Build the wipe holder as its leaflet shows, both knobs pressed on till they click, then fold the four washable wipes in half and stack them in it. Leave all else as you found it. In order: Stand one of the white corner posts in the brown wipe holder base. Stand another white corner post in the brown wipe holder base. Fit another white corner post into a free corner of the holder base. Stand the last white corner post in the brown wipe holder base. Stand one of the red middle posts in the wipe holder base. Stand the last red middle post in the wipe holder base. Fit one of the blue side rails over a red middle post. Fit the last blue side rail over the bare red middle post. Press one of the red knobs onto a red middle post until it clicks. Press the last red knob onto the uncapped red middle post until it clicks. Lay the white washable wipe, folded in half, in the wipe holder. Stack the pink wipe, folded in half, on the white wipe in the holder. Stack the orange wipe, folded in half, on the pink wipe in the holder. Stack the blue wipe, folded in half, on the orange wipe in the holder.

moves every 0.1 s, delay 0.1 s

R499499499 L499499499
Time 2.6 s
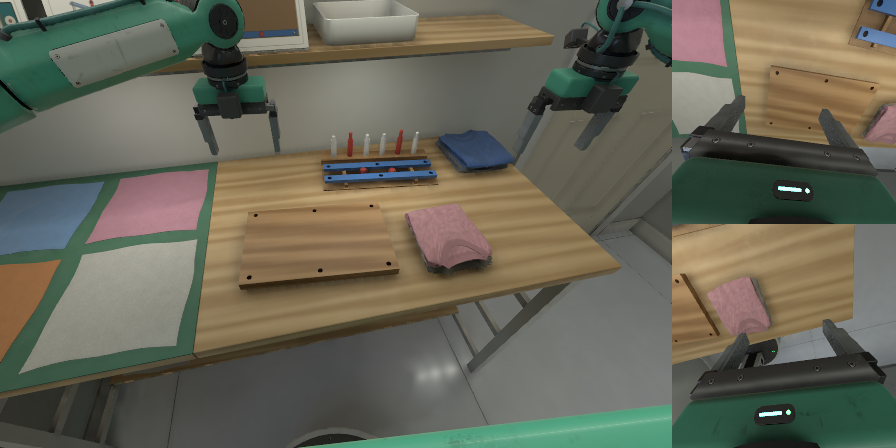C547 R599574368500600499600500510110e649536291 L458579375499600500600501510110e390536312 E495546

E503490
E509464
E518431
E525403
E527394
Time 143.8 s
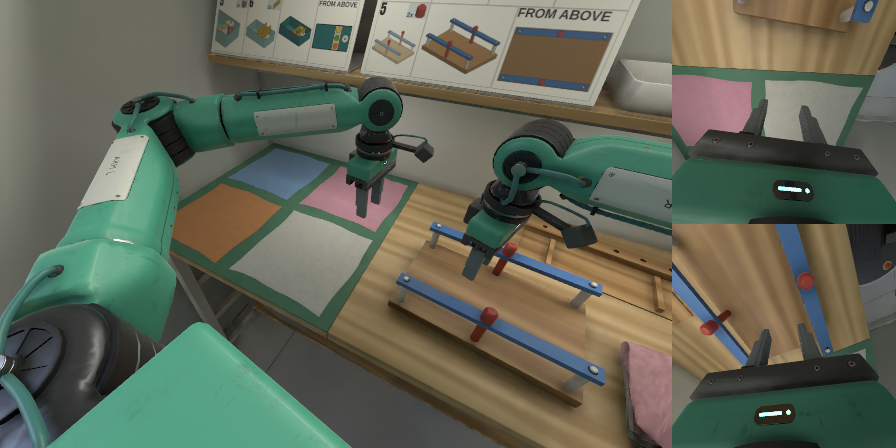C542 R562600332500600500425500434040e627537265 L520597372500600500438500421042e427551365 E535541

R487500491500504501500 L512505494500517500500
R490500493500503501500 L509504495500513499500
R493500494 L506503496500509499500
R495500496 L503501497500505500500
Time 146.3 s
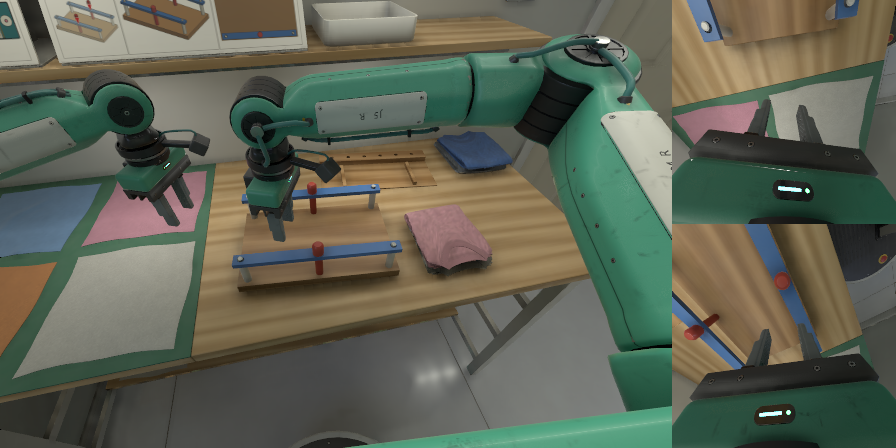C546 R479598341500600499482499402040e572535339 L428598351501600500481500402039e360551287 E494546

B503504519
B506507536
B508510551
B510513563
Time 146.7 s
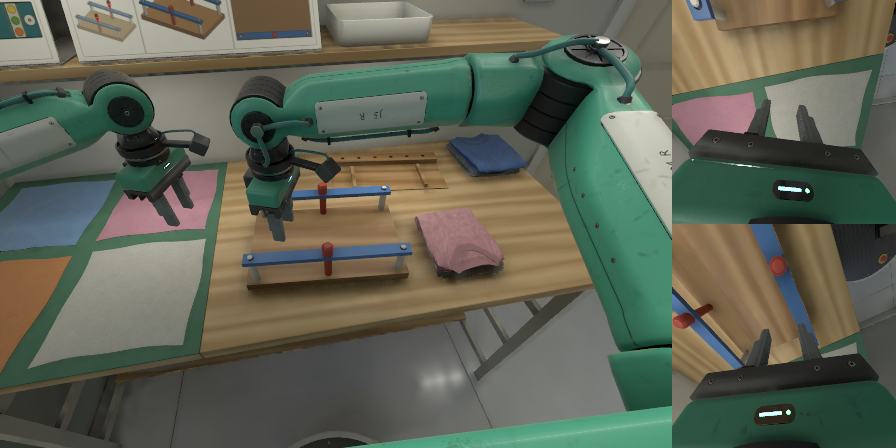C546 R478598341499600499482499402040e571535339 L427598351500600500481500402039e359551287 E494546

B511514570
B512514571
B511513567
B509512559
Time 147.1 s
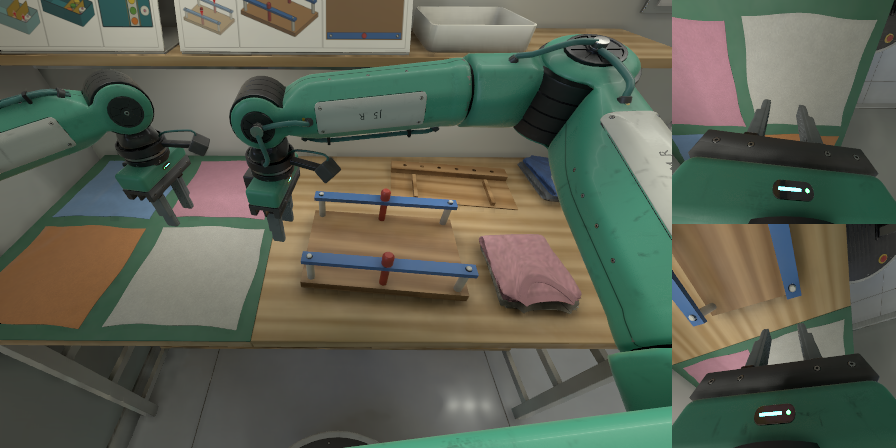C546 R479598341500600499482499402040e572535339 L428599351501600500481500402039e360551287 E494546

B507509546
B505506530
L502498499500500501500
hold
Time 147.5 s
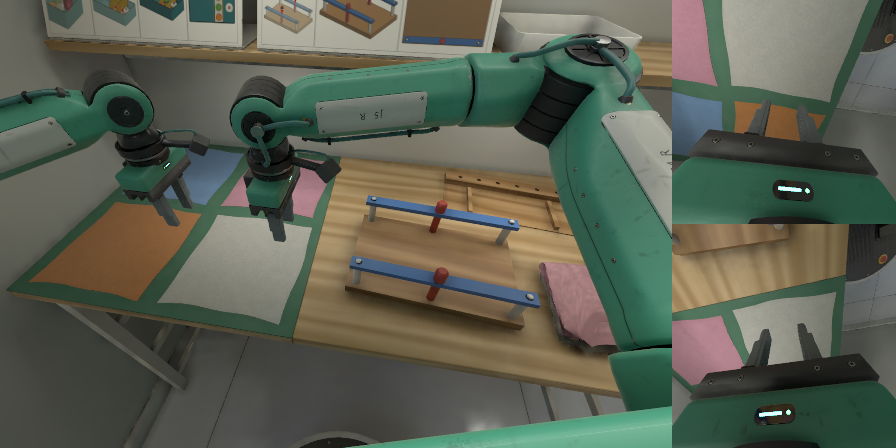C546 R479598341500600500482500402040e573535339 L428598351501600500481500402039e361551287 E494546

hold
L501499499
hold
hold
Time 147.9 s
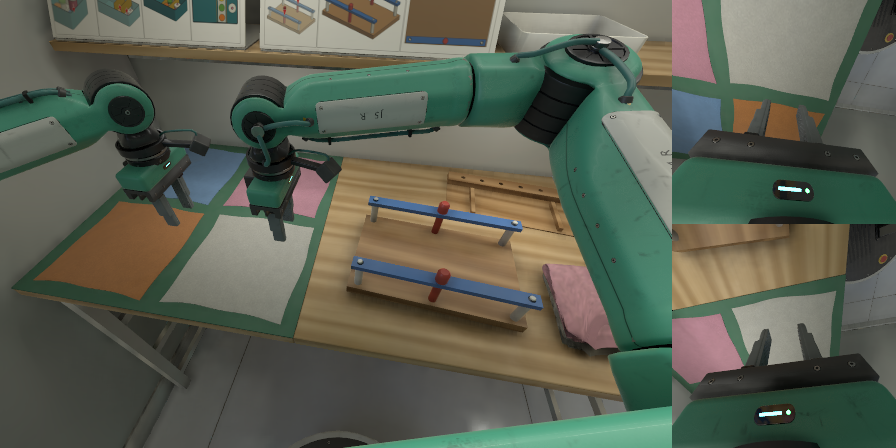C546 R479598341500600500482499402040e571535339 L428598351500600500481500402039e359551287 E494546

hold
hold
R502509499 L501508499
R501520499 L501520499
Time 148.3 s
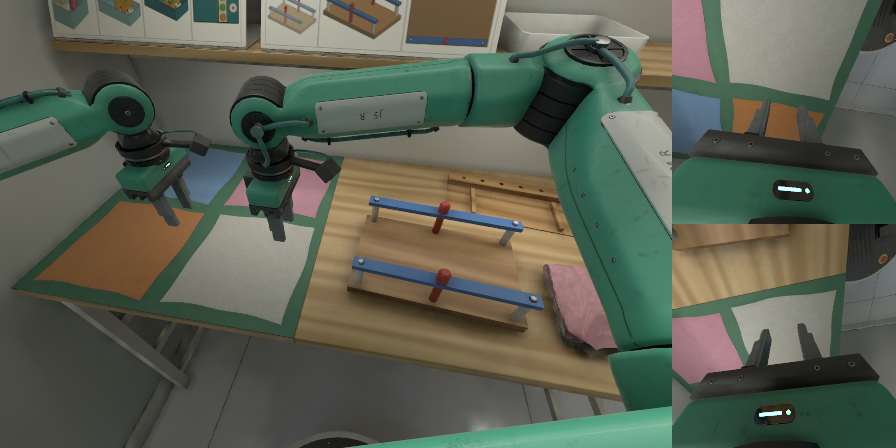C546 R479598341500600499482499402040e572535339 L428598351500600500481500402039e360551287 E494546

R502533500 L501534500
R502540501 L501541501
R503546500500501500500 L501545500
R502545500 L501544500e502515503
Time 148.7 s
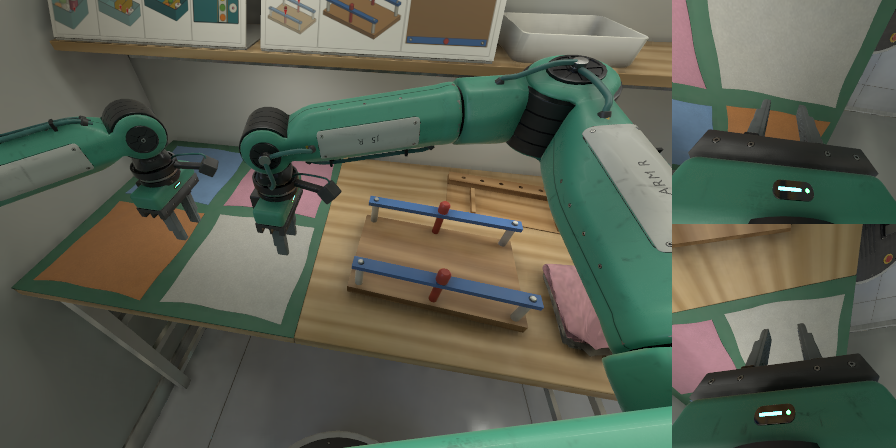C546 R479611342500600499482499402040e571542341 L428611351500600500481500402039e360557287 E494546

R502536500e497519503 L501536500e501513503
R502525500501500500500 L500524500e502511502
R501511499 L501511499e502506502
L501504498
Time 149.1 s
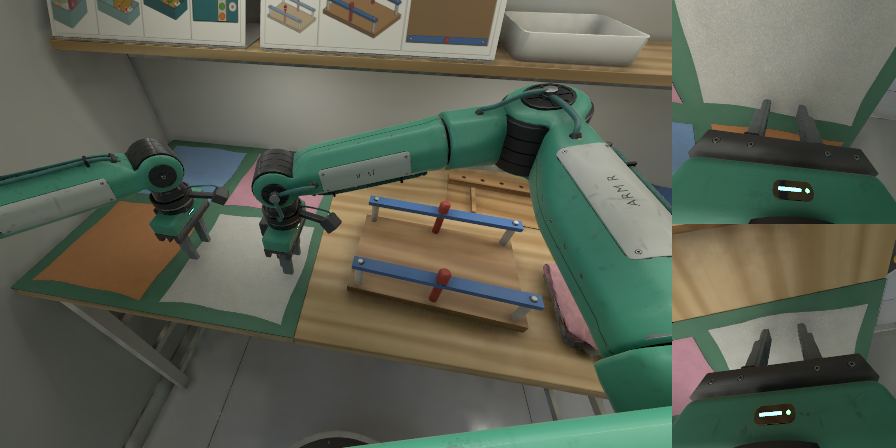C546 R480626342500600500481500402040e570549341 L428626352500600500481500402039e360563287 E494546

hold
hold
R501499500
R501500500 L501500499
R501502499 L501501499
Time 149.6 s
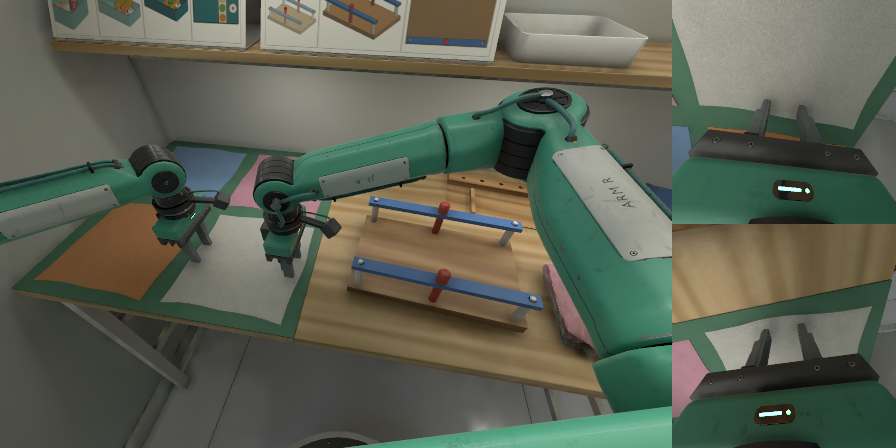C546 R480628342500600500481500402040e570550342 L428628352500600500481500402039e360563288 E494546

R501503499 L501502499
R501503499 L501502500
R501502499 L501502500
R501502499 L500502499
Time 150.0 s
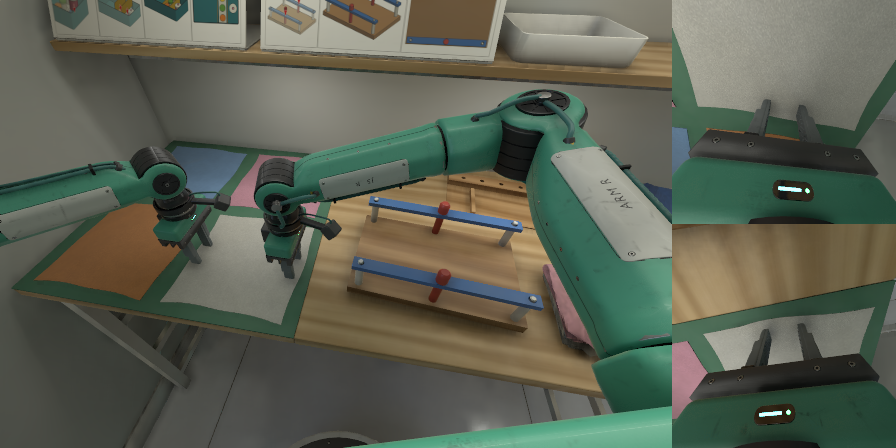C546 R480629342500600500481500402040e570551342 L428629352500600500481500402039e360564288 E494546

R501502499 L500502499
R501503499500500500495 L500503499500500501495
R501503500
R501503500 L501502499500500500500
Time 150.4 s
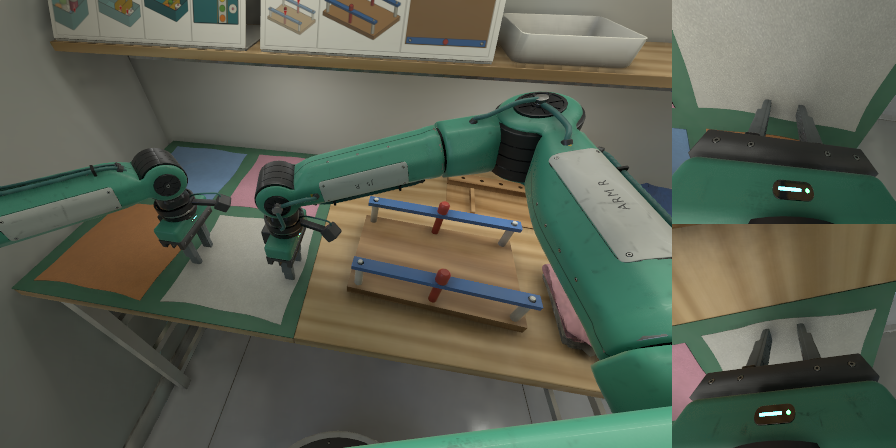C546 R480630342500600500481500402035e570552342 L427629352500600500481500402035e360564288 E494546

R501503500
R501503500500500500494 L500502499500500500494
hold
R501502501501500500494 L501502500500500500494
